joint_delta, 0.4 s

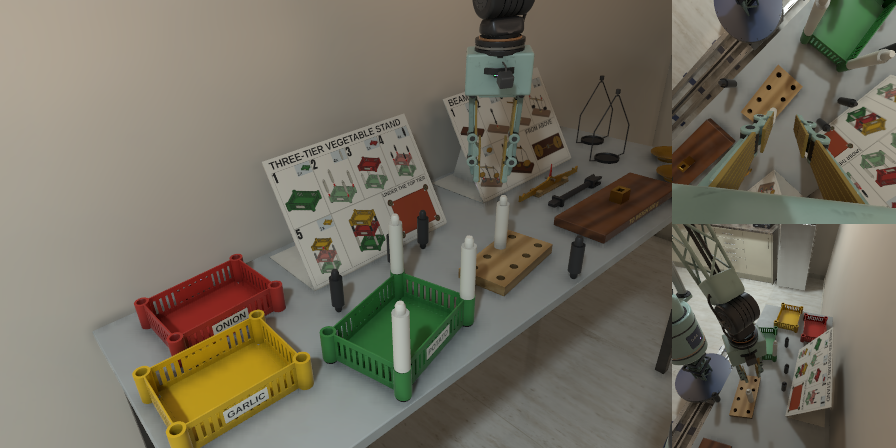R joints 24 29 116 2 35 26, 637 -264 226, 0 2 -100, 78 63 1, 42. Torso joints 149. Base. Camera 21 591 683, 71 -51 -48, -62 -78 -9

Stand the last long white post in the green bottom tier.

R528528501482468488500 B500500500
